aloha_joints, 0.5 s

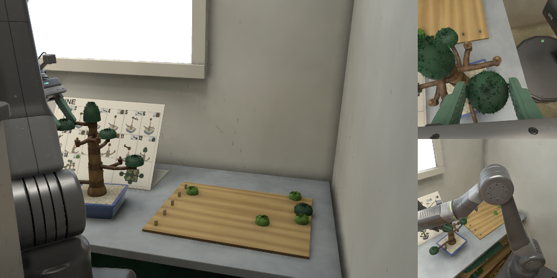R joints -37 36 77 -22 98 -34, 486 142 282, -17 -59 -79, -96 29 0, 52. Torso joints 465. Base. Camera -518 -308 555, 95 5 -29, 6 -100 2
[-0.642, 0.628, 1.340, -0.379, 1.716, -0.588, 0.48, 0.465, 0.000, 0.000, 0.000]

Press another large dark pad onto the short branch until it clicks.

[-0.627, 0.584, 1.417, -0.385, 1.680, -0.588, 0.39, 0.465, 0.000, 0.000, 0.000]
